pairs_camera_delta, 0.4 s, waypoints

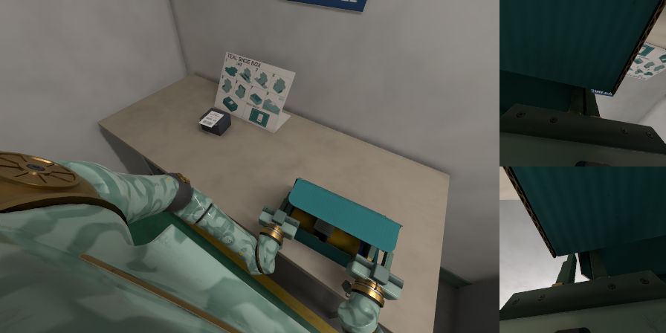R 363 209 544, 57 -69 45, -82 -45 34, 25. L 133 98 639, 50 -71 50, -86 -36 35, 2. Base. Head 35 50. Camera 1473, 0 -64 -77

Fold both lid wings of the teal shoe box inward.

R: position x=+1 y=+38 z=-49 rotation rx=-13.7 ry=-1.9 rz=-0.9 | L: position x=+0 y=+0 z=+0 rotation rx=+0.4 ry=+0.4 rz=-0.4 grip=+1 | base forward=+0 left=+0 turn_left=+0.0
